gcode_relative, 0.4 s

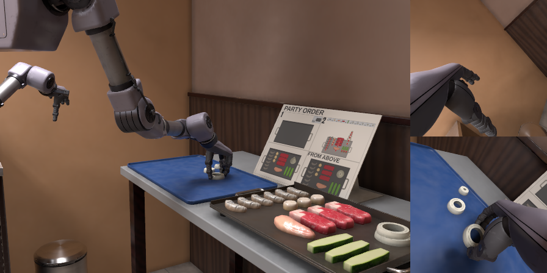R 567 -395 869, 0 0 -100, 90 -44 0, 50, tips 15 13 124, 23 78 126, 5 78 126, -11 40 66, -27 38 60. L 514 236 1088, 39 28 -88, -86 -23 -45, 96, tips 15 12 123, 26 -105 124, 5 -106 125, -16 -106 122, -40 -102 103. Base. Camera -812 -797 1261, 94 30 -17, 31 -95 0

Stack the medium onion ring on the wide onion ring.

T1 G91 G1 X0.0 Y0.1 Z5.5 A0.0 B0.0 C0.0 S32.9
T1 M100 (thumb) 0.8 7.8 -1.0
T1 M100 (index) -0.1 -1.1 -1.0
T1 M100 (middle) 0.0 -3.1 -0.8
T1 M100 (ring) 0.0 -0.1 -2.4
T1 M100 (little) 0.0 -0.1 -2.4
